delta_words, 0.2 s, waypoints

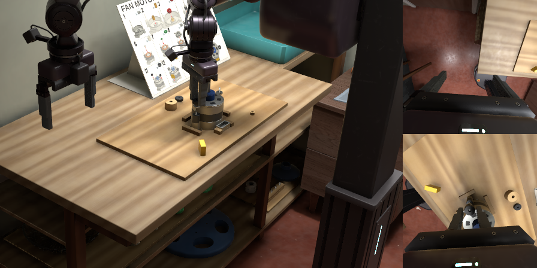R 38 842 1645, 0 100 0, -53 0 85, 31. L -231 659 1200, 0 100 0, 57 0 82, 110. Base. Camera 953, 3 50 86, 100 -6 0

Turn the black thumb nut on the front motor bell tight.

R left 1 ccw 27 B500500500
